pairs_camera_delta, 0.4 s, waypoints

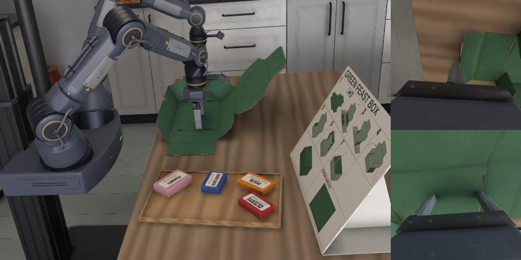R 15 -41 1613, 9 89 45, -7 45 -89, 100. L 23 -232 1883, 8 89 46, -8 46 -88, 0. Base. Camera 699, -8 -89 -45

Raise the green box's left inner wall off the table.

R: position x=-1 y=+8 z=+4 rotation rx=-0.1 ry=-0.2 rz=-0.3 grip=+1 | L: position x=-4 y=-2 z=-40 rotation rx=-0.9 ry=+0.1 rz=+0.3 | base forward=+0 left=+0 turn_left=+0.0
